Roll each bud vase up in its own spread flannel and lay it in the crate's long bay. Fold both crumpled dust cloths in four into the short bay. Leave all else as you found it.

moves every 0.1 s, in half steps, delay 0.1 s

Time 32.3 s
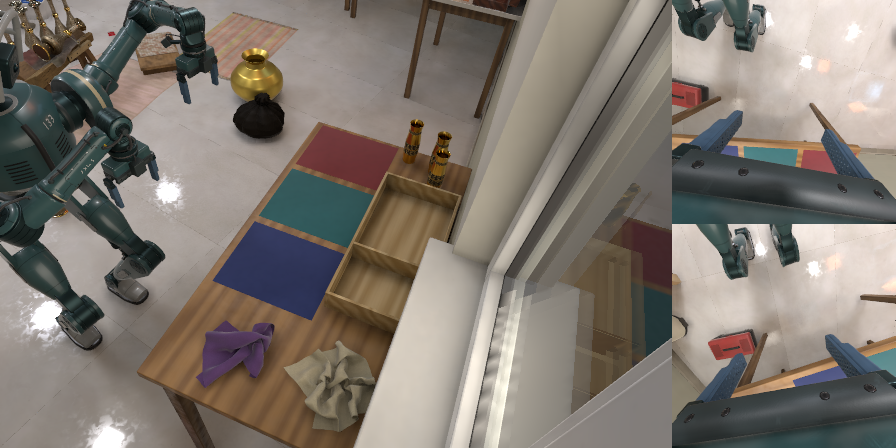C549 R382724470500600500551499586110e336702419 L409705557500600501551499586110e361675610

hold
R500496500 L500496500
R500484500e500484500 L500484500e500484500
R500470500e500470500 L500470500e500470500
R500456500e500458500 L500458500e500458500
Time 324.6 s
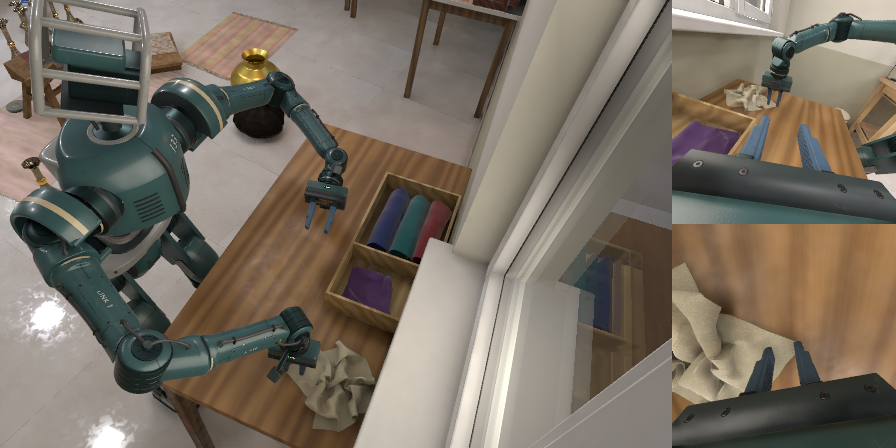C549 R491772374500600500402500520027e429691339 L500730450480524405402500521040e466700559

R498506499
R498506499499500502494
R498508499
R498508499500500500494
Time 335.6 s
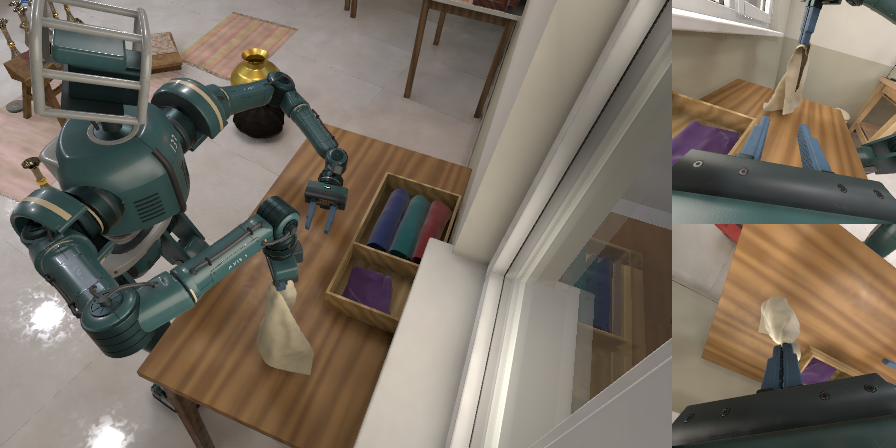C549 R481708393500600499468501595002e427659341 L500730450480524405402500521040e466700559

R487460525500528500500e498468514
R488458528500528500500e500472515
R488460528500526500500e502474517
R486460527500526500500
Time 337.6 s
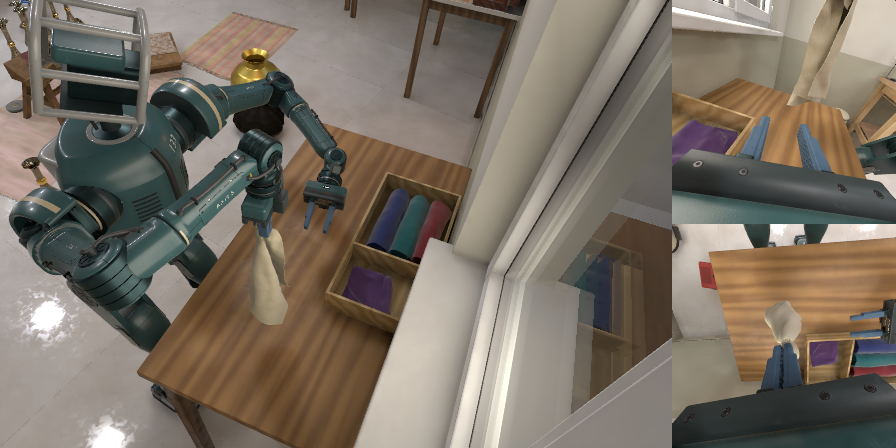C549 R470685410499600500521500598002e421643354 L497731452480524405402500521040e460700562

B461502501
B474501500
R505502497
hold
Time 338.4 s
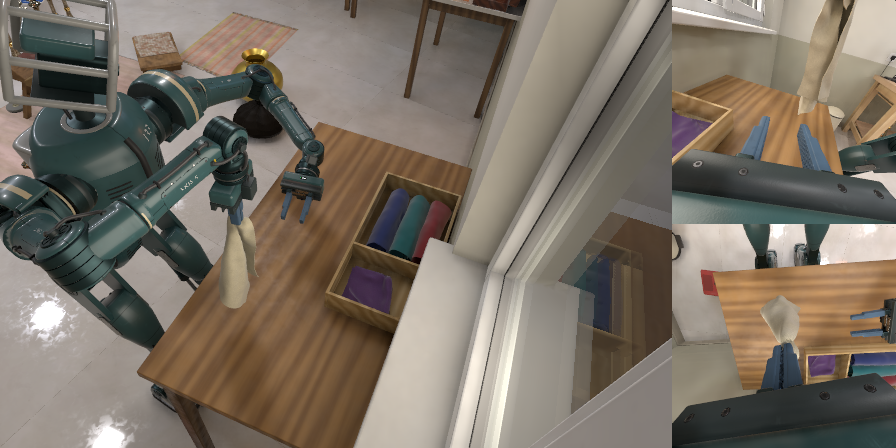C549 R457685416500600500520500598002e411643359 L484730458480524405402500521040e449700567

hold
hold
hold
hold
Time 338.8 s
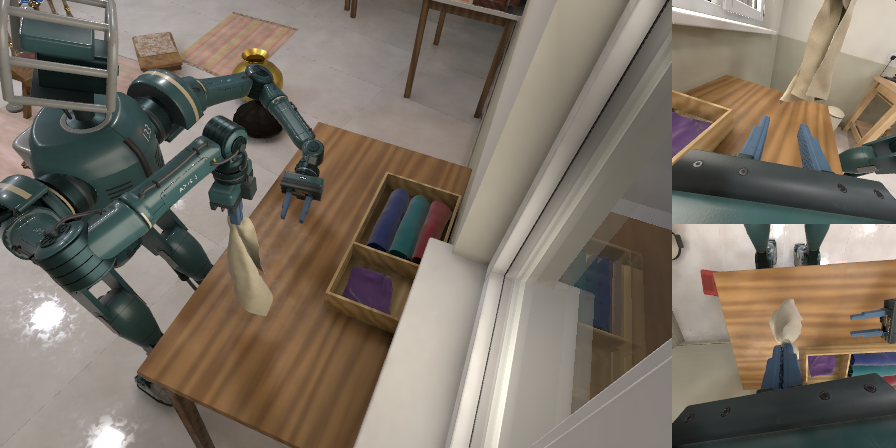C549 R457685416500600500520500598002e410643359 L484730458480524405402500521040e449700567

hold
hold
hold
hold
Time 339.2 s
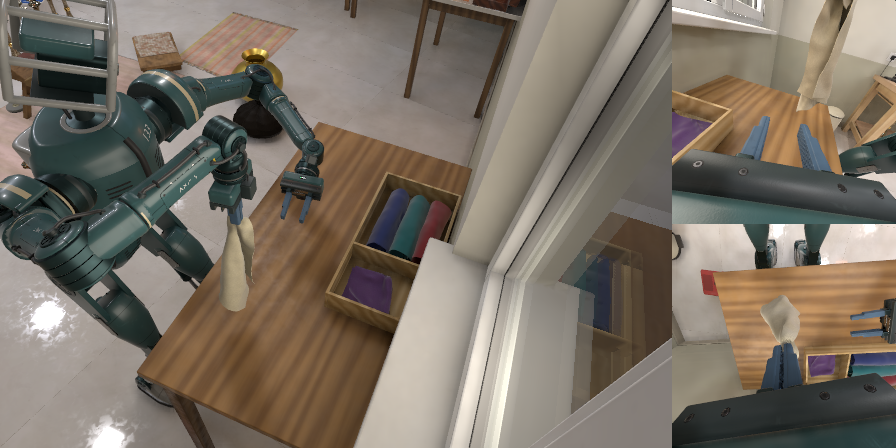C549 R457685416500600500520500598002e410643359 L484730458480524405402500521040e449700567

hold
hold
hold
hold
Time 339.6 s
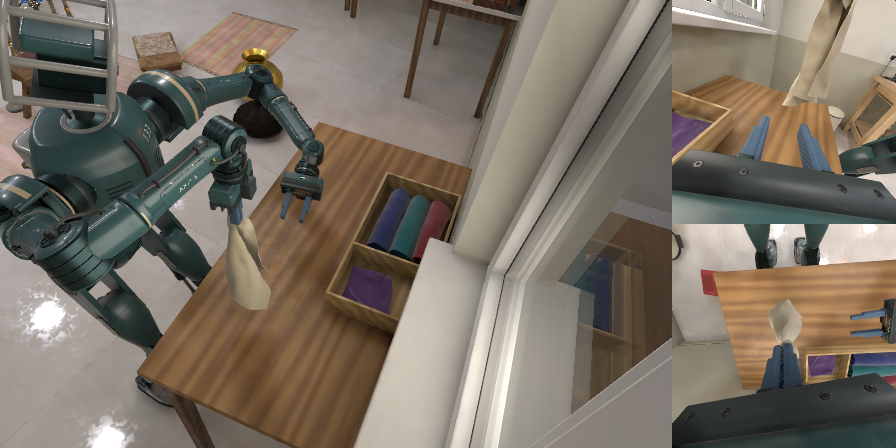C549 R457685416500600500520500598002e410643359 L484730458480524405402500521040e449700567

hold
hold
hold
hold
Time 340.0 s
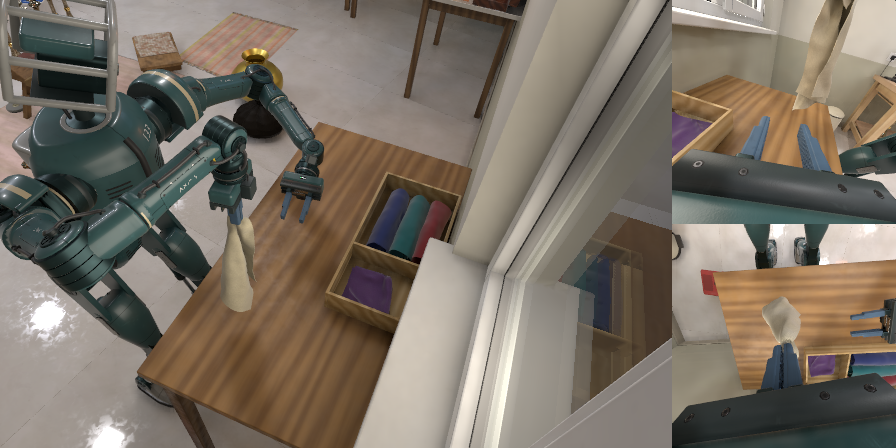C549 R457685416500600500520500598002e410643359 L484730458480524405402500521040e449700567

hold
hold
hold
hold
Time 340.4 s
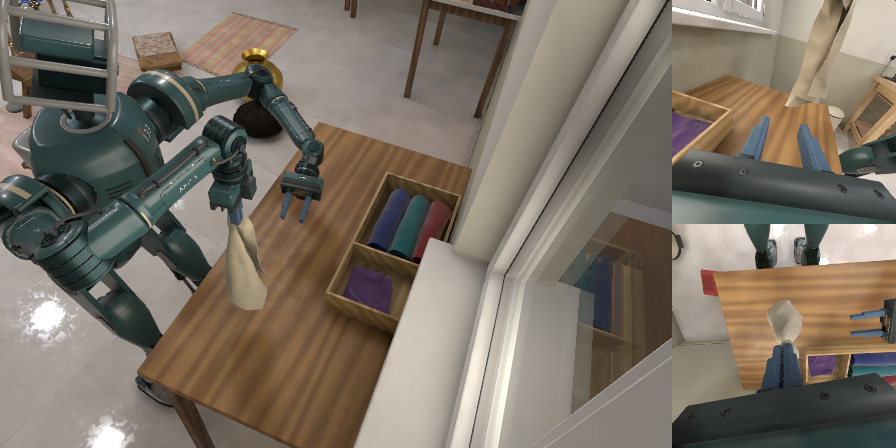C549 R457685416500600500520500598002e410643359 L484730458480524405402500521040e449700567

hold
hold
hold
hold
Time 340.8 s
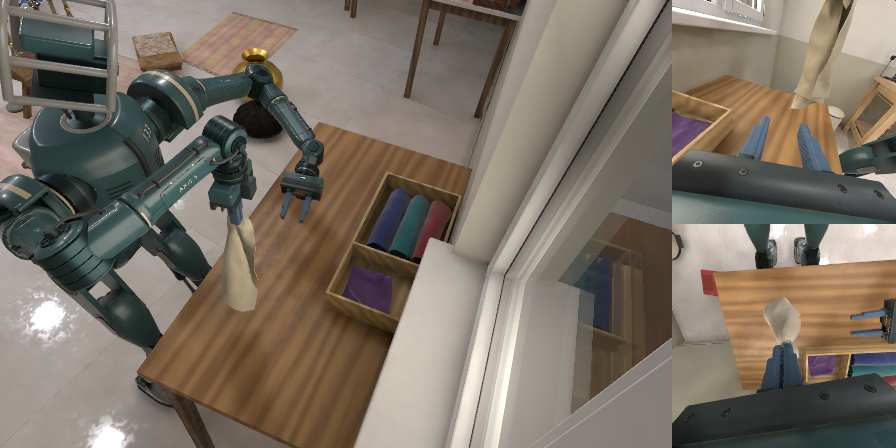C549 R457685416500600500520500598002e410643359 L484730458480524405402500521040e449700567

hold
hold
hold
hold
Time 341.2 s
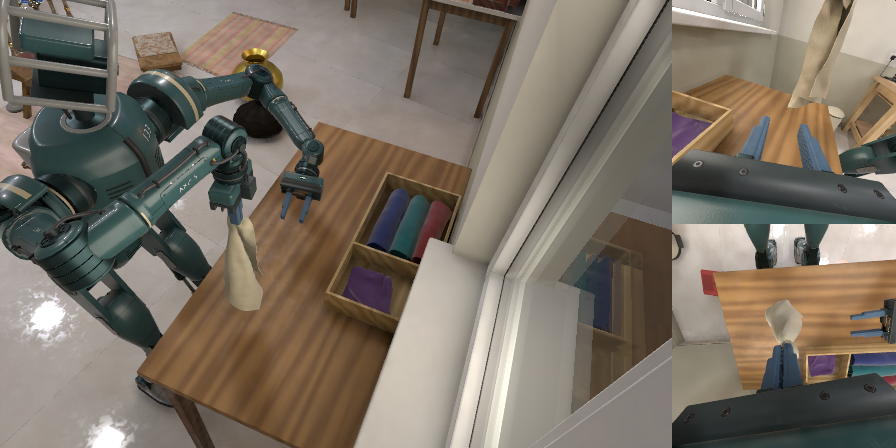C549 R457685416500600500520500598002e410643359 L484730458480524405402500521040e449700567

hold
hold
hold
hold
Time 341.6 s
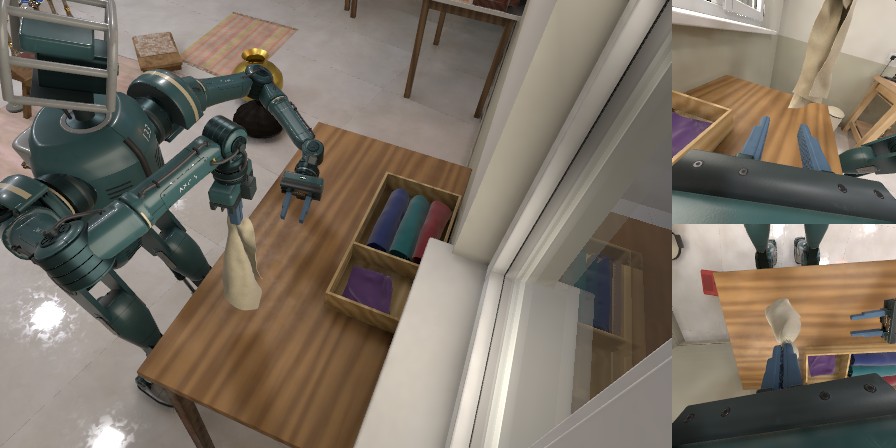C549 R457685416500600500520500598002e410643359 L484730458480524405402500521040e449700567

hold
hold
hold
hold
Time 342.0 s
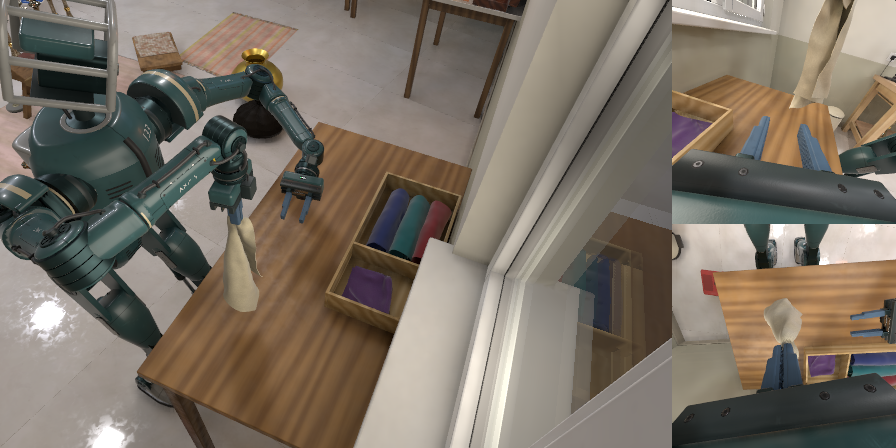C549 R457685416500600500520500598002e410643359 L484730458480524405402500521040e449700567

hold
hold
hold
hold
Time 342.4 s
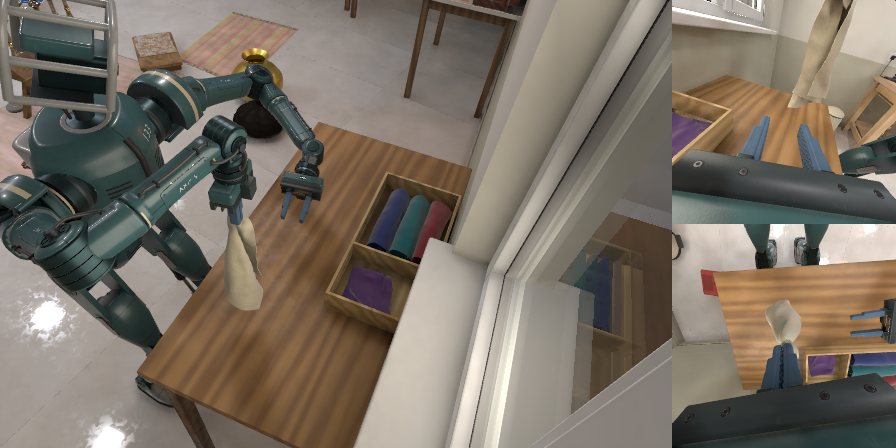C549 R457685416500600500520500598002e410643359 L484730458480524405402500521040e449700567

hold
hold
hold
hold
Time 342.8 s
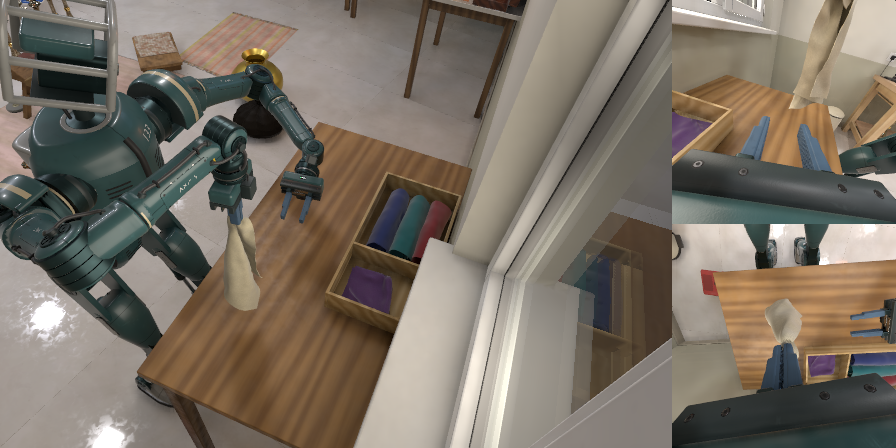C549 R457685416500600500520500598002e410643359 L484730458480524405402500521040e449700567

hold
hold
hold
hold
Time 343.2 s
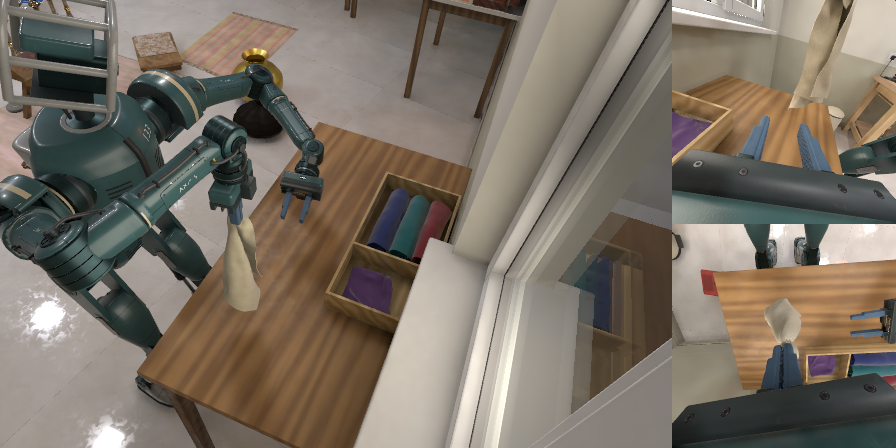C549 R457685416500600500520500598002e410643359 L484730458480524405402500521040e449700567

hold
hold
hold
hold
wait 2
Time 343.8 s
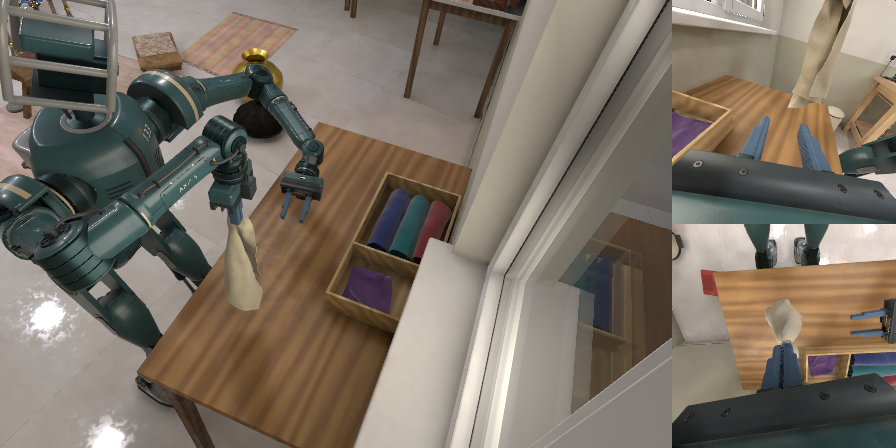C549 R457685416500600500520500598002e410643359 L484730458480524405402500521040e449700567

hold
hold
hold
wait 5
R500500500500498500500 L500500500500500500494
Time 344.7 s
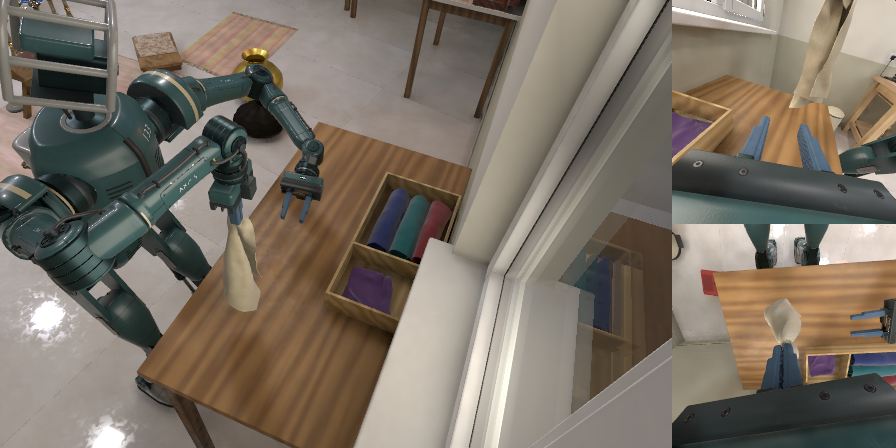C549 R457685416500600500520500598002e410643359 L484730458480524405402500521040e449700567

R502500501500494500500 L499500498
R502500501500488500500
R504500501500482500500 L497500495500502500496
R506500500500478500500 L497500495e499512498
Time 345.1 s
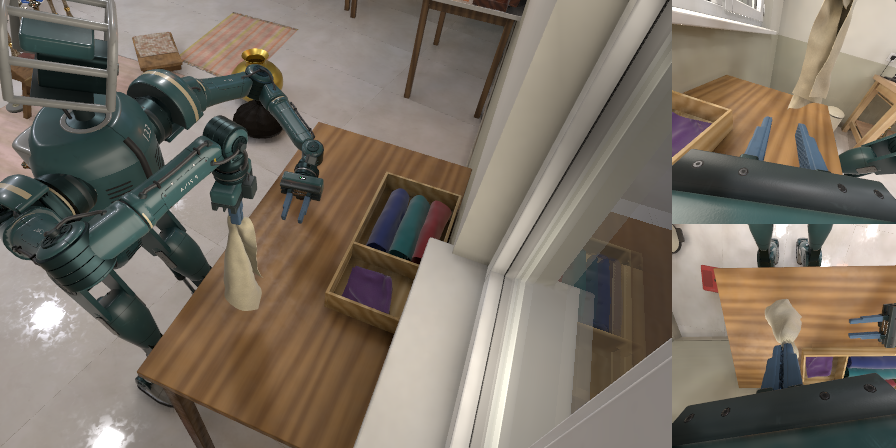C549 R458685417500600500512500599002e411644359 L483730458479524405402500521030e449700566

R506500500500476500500 L497502495
R506500502500476500500 L495502495498500501500
R504500501500476500500 L496500493498502501500
R504500499500476500500 L494500492
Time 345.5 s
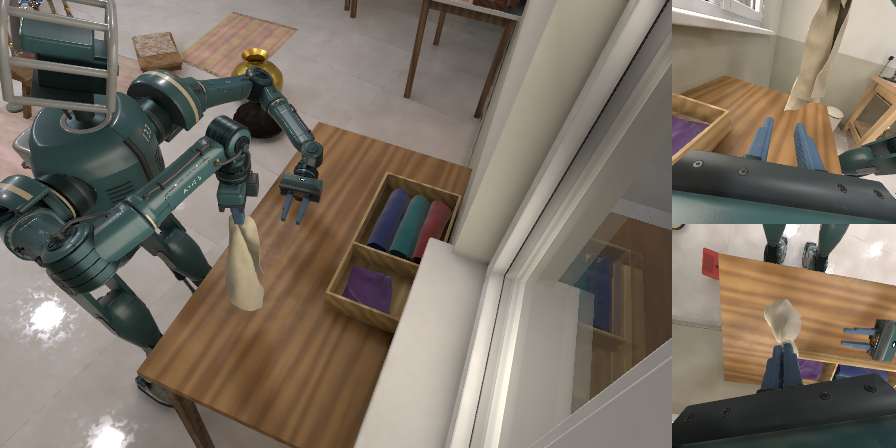C549 R459685417500600500494500600002e412646359 L482731456478523405402500522030e449703566

R506500500500476500500 L494502490500502500500
R506500502500474500500 L492502490498502499500
R506500502500474500500 L493502488498502499500
R506500502500476500500 L491502487498504501500
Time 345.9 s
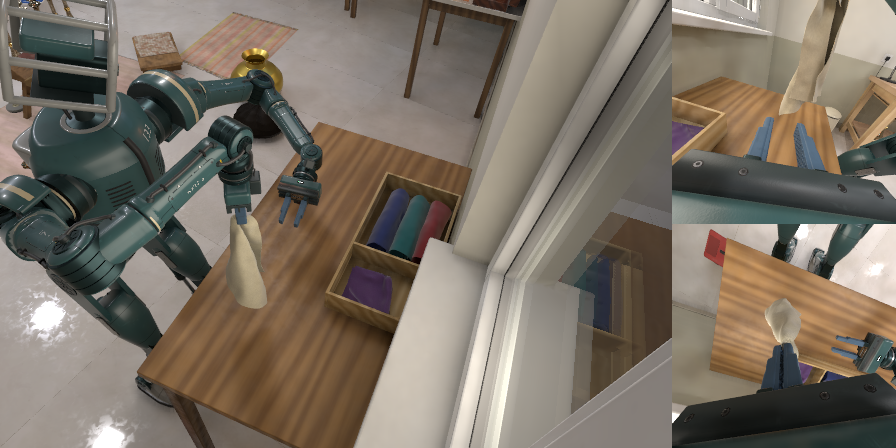C549 R460685417500600500476500597002e414647359 L481731454477522405403500524030e450704565

R506500500500476500500 L492502485
R504500499500476500500 L492502485498502499500e501520490
R504500501500476500500 L490502483498504499500e499524489
R506500502500476500500 L488502484498504501500
